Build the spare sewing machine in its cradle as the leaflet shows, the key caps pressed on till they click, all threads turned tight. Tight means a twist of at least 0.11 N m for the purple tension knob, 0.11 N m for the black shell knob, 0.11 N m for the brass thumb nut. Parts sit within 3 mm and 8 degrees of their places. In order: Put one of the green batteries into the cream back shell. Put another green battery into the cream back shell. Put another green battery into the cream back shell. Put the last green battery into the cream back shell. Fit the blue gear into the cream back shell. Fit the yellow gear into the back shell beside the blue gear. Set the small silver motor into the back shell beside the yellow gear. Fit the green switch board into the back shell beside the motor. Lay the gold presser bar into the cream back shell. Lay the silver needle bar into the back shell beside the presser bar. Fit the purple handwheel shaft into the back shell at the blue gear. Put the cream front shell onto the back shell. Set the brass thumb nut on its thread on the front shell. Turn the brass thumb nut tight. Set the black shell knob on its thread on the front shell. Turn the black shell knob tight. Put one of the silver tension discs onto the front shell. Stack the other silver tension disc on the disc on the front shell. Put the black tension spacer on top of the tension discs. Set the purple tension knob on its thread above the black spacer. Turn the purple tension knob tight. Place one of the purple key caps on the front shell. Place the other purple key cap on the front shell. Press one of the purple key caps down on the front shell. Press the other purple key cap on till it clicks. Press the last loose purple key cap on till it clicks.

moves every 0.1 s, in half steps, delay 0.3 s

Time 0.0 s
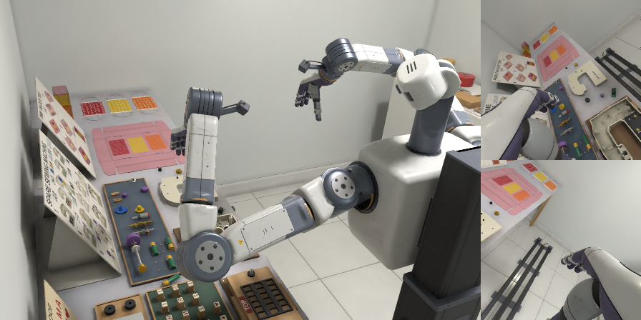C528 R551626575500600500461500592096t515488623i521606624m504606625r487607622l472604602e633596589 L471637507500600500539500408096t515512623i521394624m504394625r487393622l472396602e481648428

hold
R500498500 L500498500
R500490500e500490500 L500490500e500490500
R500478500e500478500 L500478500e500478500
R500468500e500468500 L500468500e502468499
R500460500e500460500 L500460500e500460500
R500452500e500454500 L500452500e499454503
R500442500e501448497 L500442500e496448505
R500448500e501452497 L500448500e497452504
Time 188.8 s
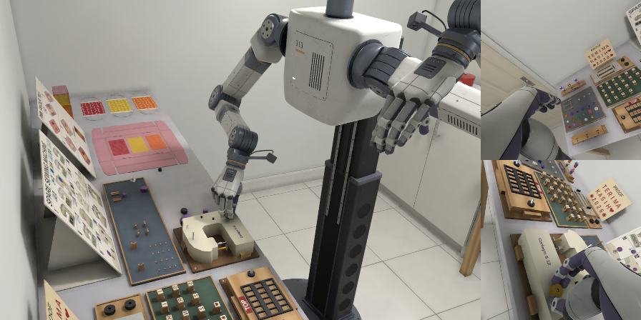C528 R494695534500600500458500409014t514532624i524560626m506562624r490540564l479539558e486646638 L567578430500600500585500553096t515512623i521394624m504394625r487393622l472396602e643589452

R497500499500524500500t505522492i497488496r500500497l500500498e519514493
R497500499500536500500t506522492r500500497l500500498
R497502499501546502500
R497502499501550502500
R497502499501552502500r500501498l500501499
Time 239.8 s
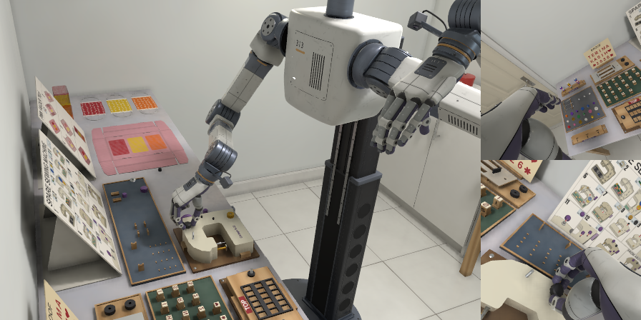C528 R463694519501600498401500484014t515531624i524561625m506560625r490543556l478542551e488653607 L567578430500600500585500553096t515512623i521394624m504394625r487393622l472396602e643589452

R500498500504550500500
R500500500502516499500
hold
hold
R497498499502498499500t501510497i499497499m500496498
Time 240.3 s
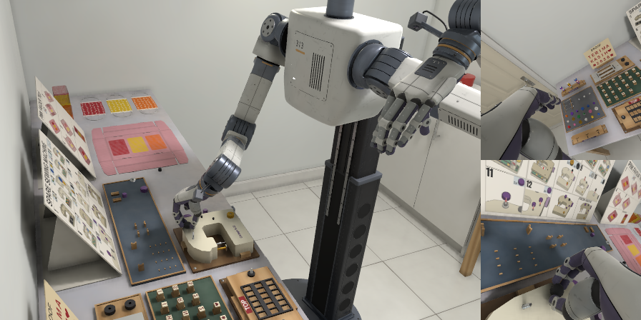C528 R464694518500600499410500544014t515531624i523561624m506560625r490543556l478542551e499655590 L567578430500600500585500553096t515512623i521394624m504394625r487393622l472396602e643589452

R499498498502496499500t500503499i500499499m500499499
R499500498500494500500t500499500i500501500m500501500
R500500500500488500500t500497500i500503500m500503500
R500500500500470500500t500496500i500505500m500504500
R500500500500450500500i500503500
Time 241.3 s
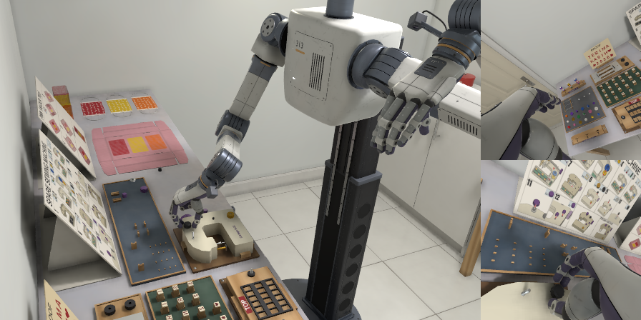C528 R463694518500600500400500493025t514526624i523565625m506567625r490542558l478540552e490653604 L567578430500600500585500553096t515512623i521394624m504394625r487393622l472396602e643589452

R502500499497384499500l500500503e418430572
R500500500497384499500r500501503
R500500500499386498500r500500502l500500503
R498498501499398498500
R497498499497410499500r500499501
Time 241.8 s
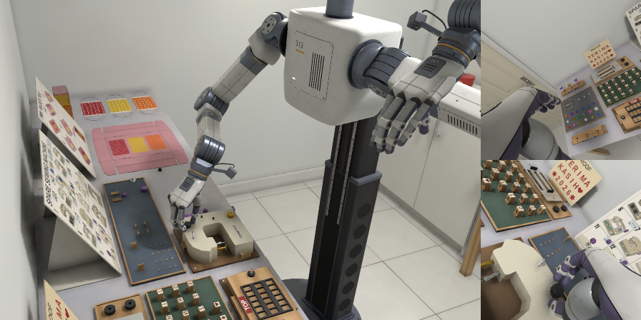C528 R464695519500600501452500412026t514526624i524567626m506567625r490542563l478539558e470639623 L567578430500600500585500553096t515512623i521394624m504394625r487393622l472396602e643588452

R497498499499416498500r500499501l501500501
R497498499499418498500
R496498497499418498500r500499501
R499500498499412498500
R501498497500402500500
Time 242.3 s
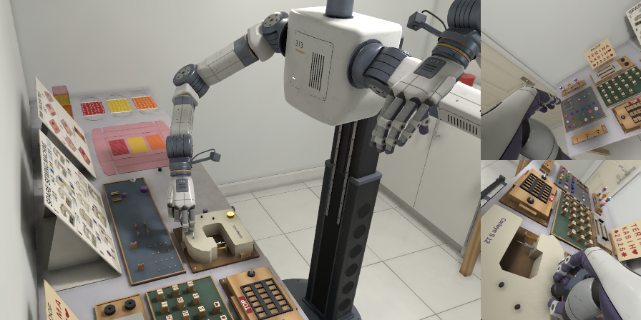C528 R463695519499600500529501404026t514526624i524567626m506567625r490541565l479539560e456622619 L567578430500600500585500553096t515512623i521394624m504394625r487393622l472396602e643588452

R501498497500394500500e498494409
R501498497499386498500
R499500498500384500500
R499500498500384500500
R500500500501384502500e526476383
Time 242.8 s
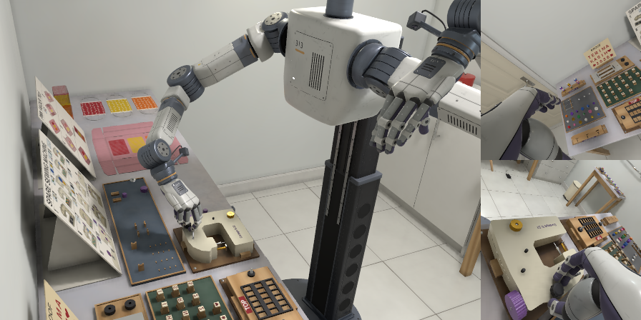C528 R463695519500600500591500458026t514526624i524567626m506567625r490540566l479539560e455620600 L566578430500600500585500553096t515512623i521394624m504394625r487393622l472396602e643589452

R500500500501384502500
R500498500501382502500e530468401
R500500500501384502500
R498500501502400504500
R498500501501440502500
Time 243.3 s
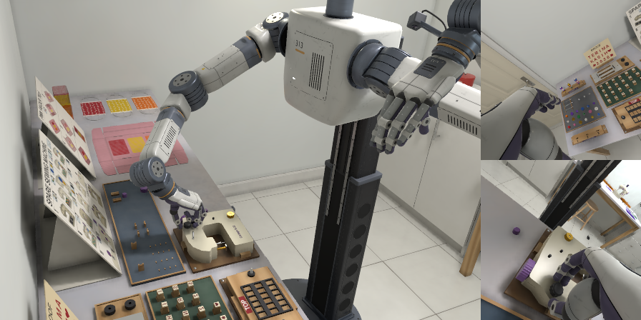C528 R464694518501600499584500554026t514526624i524567626m506567625r490540566l479539560e461615574 L566578430500600500585500553096t515512623i521394624m504394625r487393622l472396602e643589452

R498500501501478502500
hold
hold
Rt501503500i500496500m500496500
R500502500500502500500t501505500i500494500m500495500
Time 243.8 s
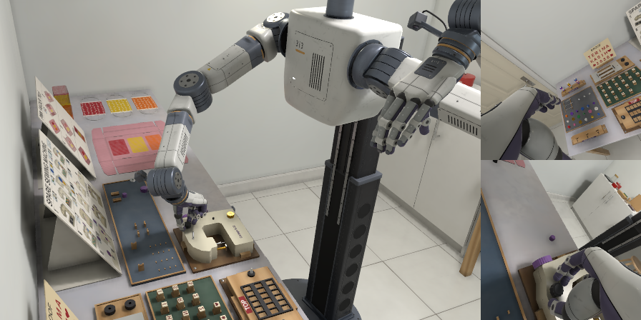C528 R463694518500600499552501586026t514526624i524567626m506567625r490540566l479539560e464613567 L567578430500600500585500553096t515512623i521394624m504394625r487393622l472396602e643589452

R500502500500504500500i500494500m500495500
Rt500504500i500494500m500495500
R500500500500504500500t500504500i500498500m500499500
Rt500501499i500498499m500498499
R500500500500506500500t501506498i499496498m500496498r500500499l500500498
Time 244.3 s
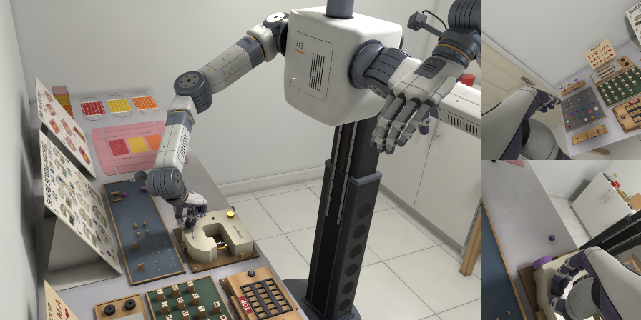C528 R463695519500600499553500585017t515530624i524562626m506562626r490540566l479539560e464613567 L567578430500600500585500553096t515512623i521394624m504394625r487393622l472396602e643589452

R500500500500510500500t501511496i499493497m500494497r500500497
R500500500500522500500t501512497m499494497l501500497
R500500500500538500500r500500497e491500514
R500500500500568500500r500500497l501501497
R500500500500596500500r500500497
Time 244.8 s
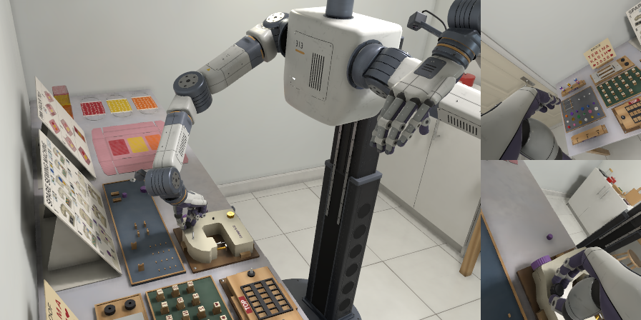C528 R463695519500600500560500580014t515532624i524560625m506561625r490540564l479539558e464614568 L566578430500600500585500553096t515512623i521394624m504394625r487393622l472396602e643589452

R500500500499610498500r500500497l500500498
R500498500499614498500r500501497l500500498e465516599
R498500501499614498500
R500500500500614500500t502511497r500501498l500501498
R500500500500614500500e482510615
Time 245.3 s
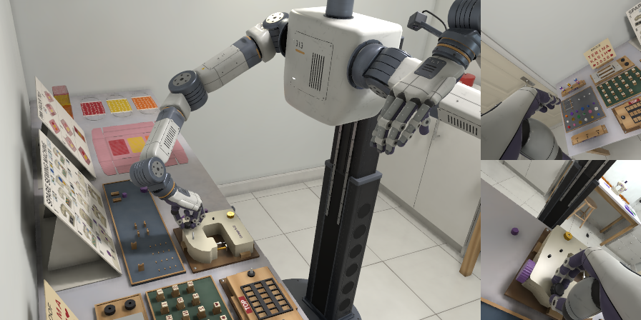C528 R463695519500600500599500514013t515532624i524560625m506561625r490540559l479540554e458617584 L566578430500600500585500553096t515512623i521394624m504394625r487393622l472396602e643589452

R498500501500612500500
R498498501499602498500m500495499r500501499l500501499
R498500501497592499500e494490571
R500500500498586501500e497492555
R500500500500580500500i498492498r499501499
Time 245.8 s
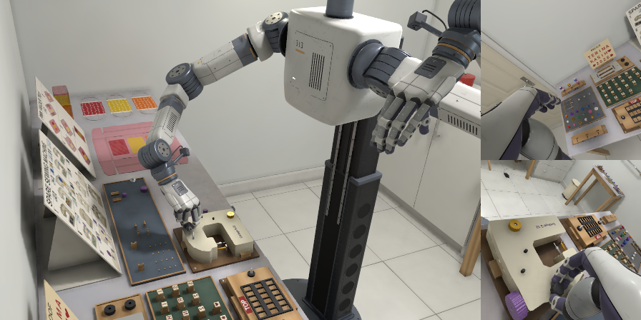C528 R463695519500600500569500427013t515533624i524561625m506561625r490541557l478541552e453619609 L567578430500600500585500553096t515512623i521394624m504394625r487393622l472396602e643589452

R500500500499576498500e515520537
R500500500499576498500
R500500500500582500500
R499500498500590500500
R499500498500600500500
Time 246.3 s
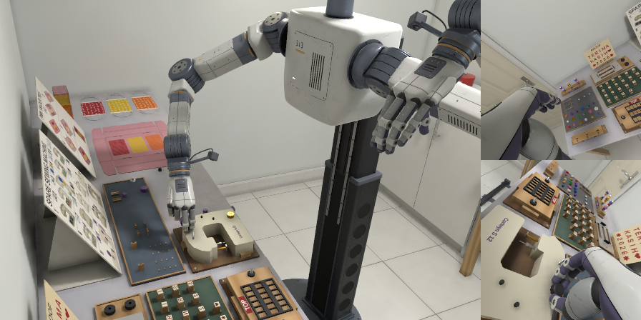C528 R464695519501600500507500400013t515532624i524561625m506561625r490542556l478542551e456621621 L566578430500600500585500553096t515512623i521394624m504394625r487393622l472396602e643588452

R497500499501608502500
R497500499501614502500
R497500499501616502500e572570434
R497500499501618502500
R497500499503618501500
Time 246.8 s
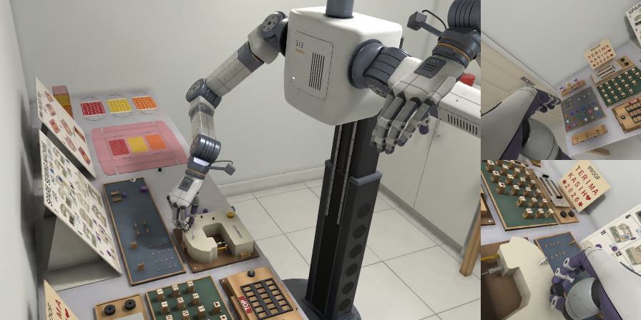C528 R464695519501600499430500429013t515532624i524560625m506560625r490542556l478542551e472641620 L567578430500600500585500553096t515512623i521394624m504394625r487393622l472396602e643588452

R497500499502616499500e569536395
R498500501502614499500
R500500500503584501500i499495498m501497498r500501499
R500500500503542501500
hold
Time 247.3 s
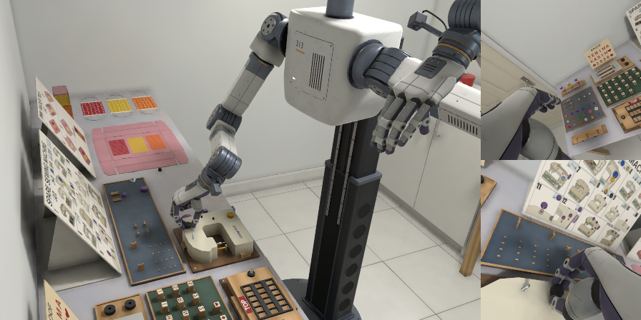C528 R463695519501600498402501521014t514531624i524559625m506560625r490542556l478542551e489652598 L567578430500600500585500553096t515512623i521394624m504394625r487393622l472396602e643589452

hold
Rt505513496
hold
Rt504512497i499496499
Rt502505499i499498500m500498500
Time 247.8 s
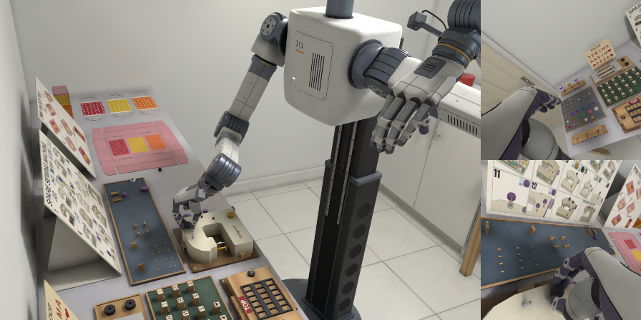C528 R463695519500600499408500538014t513531624i524559625m507561625r490543556l478542551e493653592 L567578430500600500585500553096t515512623i521394624m504394625r487393622l472396602e643589452

R498498501500498500500t500499500i500501500m500501500
R500498500500494500500t500497500i500502500m500502500
R500500500500490500500t500496500i500504500m500505500
R500500500500476500500t500496500i500504500
R500500500500458500500t500498500i500504500m500503500r500500501e472494537
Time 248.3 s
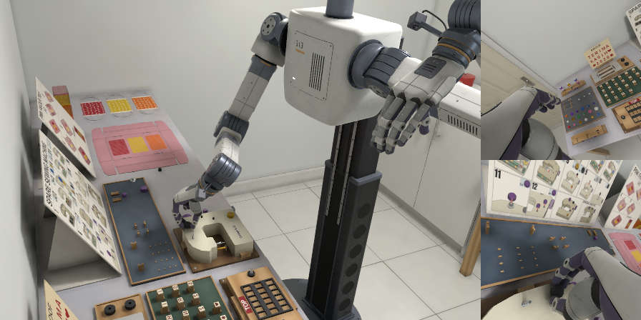C528 R463694519500600499407500537017t513529624i524561625m507562625r490543556l478542551e492653593 L567578430500600500585500553096t515512623i521394624m504394625r487393622l472396602e643589452

R500500500500430500500t501499500i500503500r500499502l500500503
R500500500500404500500m500501500r500498506l501498505
R500502500500388500500i500502500r500499504l500499503e430462596
R501500502500382500500t501500500r500497504l501498505
R501500502499380498500r500498504
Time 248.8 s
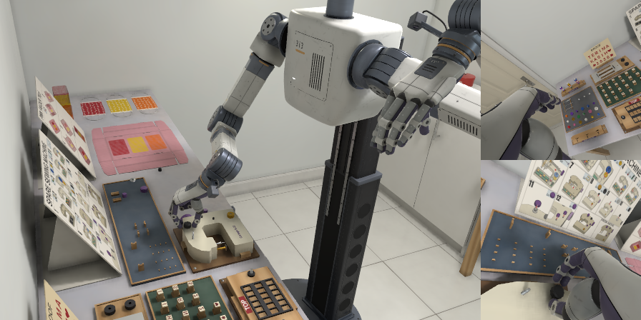C528 R463694518500600500400500492025t514526624i524566625m507567625r490542559l478541554e484650604 L567578430500600500585500553096t515512623i521394624m504394625r487393622l472396602e643589452

R503500501499380498500m499500500e423424569
R502500499497384499500l500500502
R500498500499390498500r500501501
R500498500499400498500r500501501
R497498499497414499500r500501501
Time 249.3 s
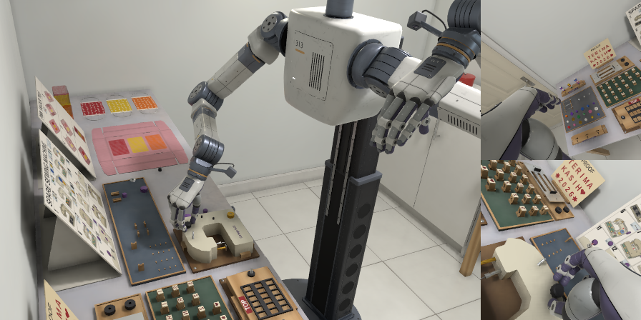C528 R464695519500600501454500411026t515526624i524567625m506567625r490539564l479539559e466634622 L567578430500600500585500553096t515512623i521394624m504394625r487393622l472396602e643588452

R497500499497422499500
R497498499499426498500r500500501
R496498497500426500500
R498498496500424500500
R501500497499418498500
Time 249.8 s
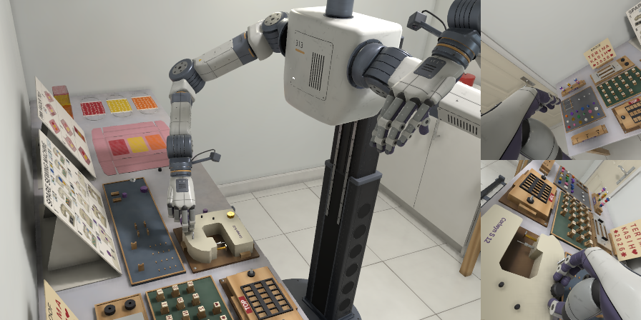C528 R463695519499600500528500404026t515526624i524567625m506567625r490540566l478539560e453617618 L567578430500600500585500553096t515512623i521394624m504394625r487393622l472396602e643588452

R502498499499404498500
R502500499500390500500
R501498497500382500500
R501500497500380500500e518486378
R499500498500380500500
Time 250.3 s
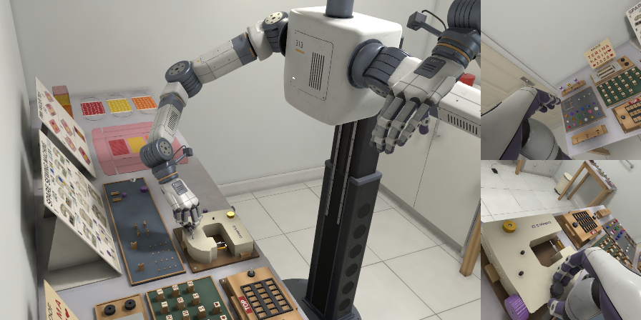C528 R463695519500600500586500449026t515526624i524567625m506567625r490540566l478539560e453618603 L566578430500600500585500553096t515512623i521394624m504394625r487393622l472396602e643588452

R498500501501380502500
R500498500501382502500
R500500500502392504500e532478418
R498500501502432504500
R496500502501472502500
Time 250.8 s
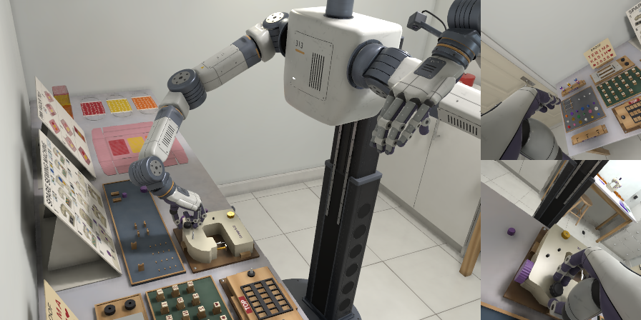C528 R464694518501600499588500547026t515526624i524567625m506567625r490540566l478539560e460615575 L566578430500600500585500553096t515512623i521394624m504394625r487393622l472396602e643588452

R496500502
hold
Rt500501500i500499500m500499500
Rt500505500i500495500m500495500
R500502500503502501500
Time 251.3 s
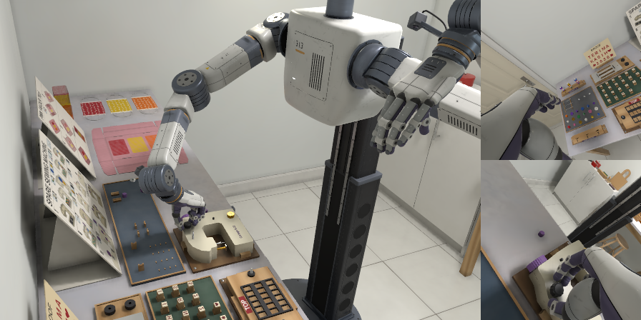C528 R463694519501600499570500572026t515526624i524567625m506567625r490540566l478539560e463613569 L566578430500600500585500553096t515512623i521394624m504394625r487393622l472396602e643589452

Rt500504500i500495500m500495500
Rt500504500i500495500m500495500
R500500500500502500500t500499500i500497500m501500500
R500500500500504500500t501508498i499496499m500496498r500500499l501500499
R500502500500504500500t502517494i498493497m500492496r500500497l501500497
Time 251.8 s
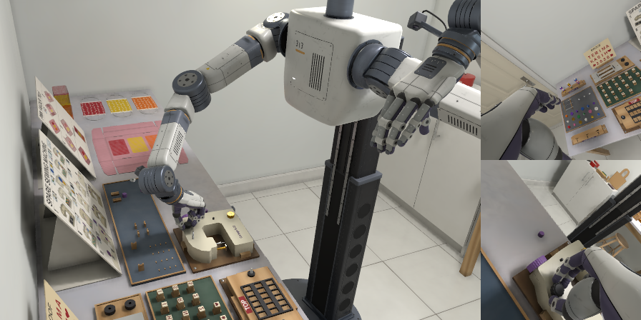C528 R463695519500600501570500571017t515530624i524562626m506562626r490540566l478539560e463613569 L567578430500600500585500553096t515512623i521394624m504394625r487393622l472396602e643589452

R500500500500504500500t502519494i498492497m499491496
R500500500500504500500t502514496i499494498m500493497r500500497l501500497
R500500500500506500500r500500497l501500497
R500500500500516500500t503516494i499493497m500492496r500500497
R500500500500530500500t503518494i498491497m499491496r500500497l500500498
